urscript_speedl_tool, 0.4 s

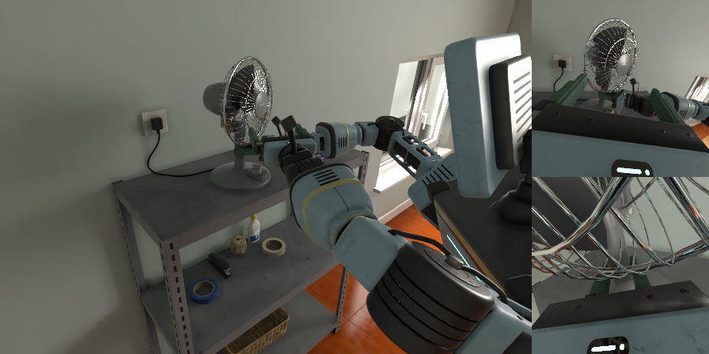R -85 391 971, -98 13 13, 13 0 99, 33. L 26 248 737, -27 -13 95, 96 0 27, 110. Camera 995, 0 45 89, 100 -1 0

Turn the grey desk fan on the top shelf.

speedl(in_tool([0.009, -0.059, -0.032, 0.57, 0.00, -0.07]), a=5) # right
rq_move(255) # right
speedl(in_tool([0.000, 0.000, 0.000, 0.00, 0.00, 0.00]), a=5) # left
rq_move(0) # left
